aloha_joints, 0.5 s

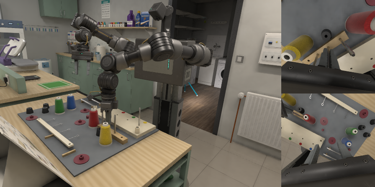R joints 132 49 -115 123 -73 18 -46, 473 -307 266, 19 10 -98, 49 -87 0, 54. L joints 101 -12 -122 67 -62 23 -70, 561 -33 71, 0 0 -100, -88 -48 0, 7. Torso joints 777. Base. Camera 1160 506 476, -82 -49 -30, -53 85 4
[1.769, -0.208, -2.122, 1.172, -1.084, 0.399, -1.215, 0.07, 2.297, 0.861, -2.000, 2.143, -1.280, 0.315, -0.806, 0.49, 0.777, 0.000, 0.000, 0.000]

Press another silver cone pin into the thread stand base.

[1.832, -0.195, -2.086, 1.208, -1.118, 0.433, -1.206, 0.00, 2.297, 0.861, -1.999, 2.144, -1.280, 0.315, -0.805, 0.49, 0.777, 0.000, 0.000, 0.000]
